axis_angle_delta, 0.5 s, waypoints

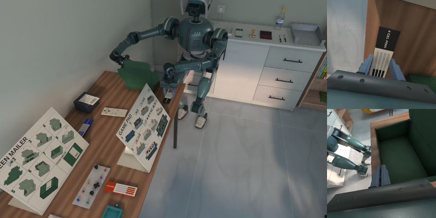R 491 -251 60, -25 74 -63, 95 32 0, 2. L 598 109 70, -1 1 -100, 25 -97 -1, 46. Base. Camera 1617 729 1048, -61 -40 -68, -54 84 -1

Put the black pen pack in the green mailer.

right position: 1.0 0.5 0.0; rotation: -0.76 -0.54 -0.34 0.1; gripper: 0.0
left position: -1.5 -0.6 0.8; rotation: -0.01 0.00 -1.00 8.6; gripper: 4.4
base: 0.0 0.0 0.0
